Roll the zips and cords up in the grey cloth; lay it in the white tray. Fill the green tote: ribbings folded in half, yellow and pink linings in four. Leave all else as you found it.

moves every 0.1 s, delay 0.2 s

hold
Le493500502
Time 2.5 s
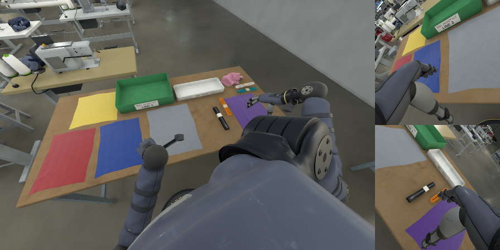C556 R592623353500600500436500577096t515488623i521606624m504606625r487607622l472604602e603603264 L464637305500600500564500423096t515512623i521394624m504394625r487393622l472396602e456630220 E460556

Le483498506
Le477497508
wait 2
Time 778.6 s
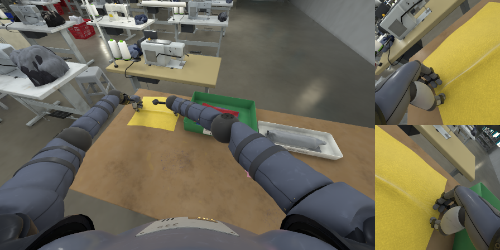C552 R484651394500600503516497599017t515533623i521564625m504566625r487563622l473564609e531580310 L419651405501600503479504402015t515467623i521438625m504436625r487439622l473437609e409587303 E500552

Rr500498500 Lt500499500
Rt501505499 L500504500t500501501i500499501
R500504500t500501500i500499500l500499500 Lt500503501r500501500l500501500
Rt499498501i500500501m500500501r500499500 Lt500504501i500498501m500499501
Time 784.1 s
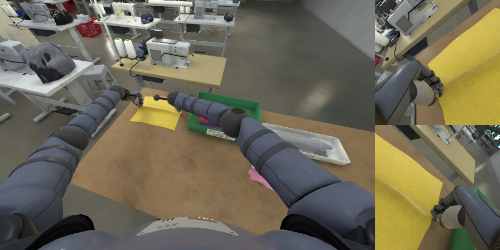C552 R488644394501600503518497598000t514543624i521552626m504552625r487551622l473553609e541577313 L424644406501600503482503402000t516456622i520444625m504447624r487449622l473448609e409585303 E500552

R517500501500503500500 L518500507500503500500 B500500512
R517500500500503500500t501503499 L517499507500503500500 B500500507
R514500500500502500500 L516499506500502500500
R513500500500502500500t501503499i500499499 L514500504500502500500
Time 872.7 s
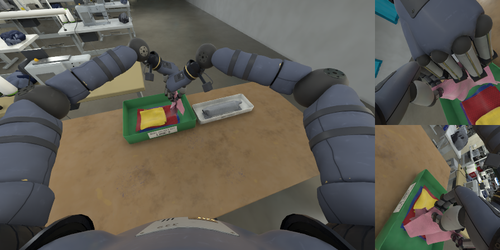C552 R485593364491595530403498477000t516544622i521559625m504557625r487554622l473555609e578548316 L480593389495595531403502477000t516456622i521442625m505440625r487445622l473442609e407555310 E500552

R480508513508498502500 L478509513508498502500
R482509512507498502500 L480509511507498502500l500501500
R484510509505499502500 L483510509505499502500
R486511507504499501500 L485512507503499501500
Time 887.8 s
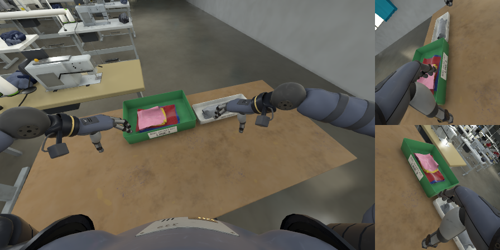C552 R545601332496600504424494565096t515488623i521605625m504606625r487607622l472603603e632551271 L433601312504600504431506428096t515512623i521394624m504394625r487393622l472396602e362547234 E500552

R501500500
R500500500
hold
hold
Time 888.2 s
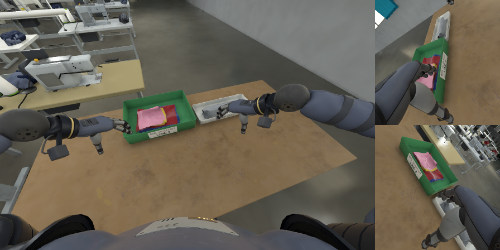C552 R546601331496600504425495565096t515488623i521604625m504606625r487607622l472603603e633551270 L434601311503600503432505427096t515512623i521394624m504394625r487393622l472396602e362547234 E500552

hold
hold
hold
hold
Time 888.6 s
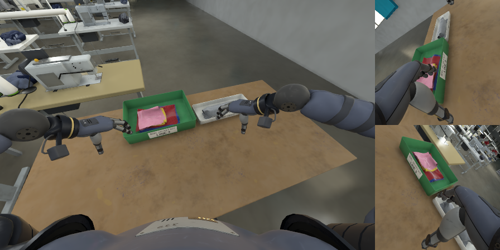C552 R546601331496600504425495565096t515488623i521604625m504606625r487607622l472603603e633551270 L434601311503600503432505427096t515512623i521394624m504394625r487393622l472396602e362547234 E500552

hold
hold
hold
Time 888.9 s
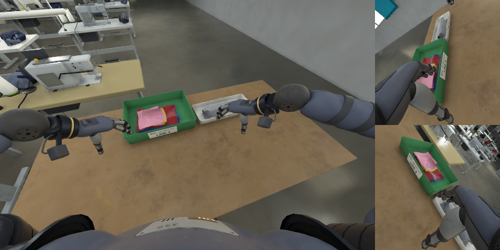C552 R546601331496600504425495565096t515488623i521604625m504606625r487607622l472603603e633551270 L434601311503600503432505427096t515512623i521394624m504394625r487393622l472396602e362547234 E500552

hold
hold
hold
hold
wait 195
done
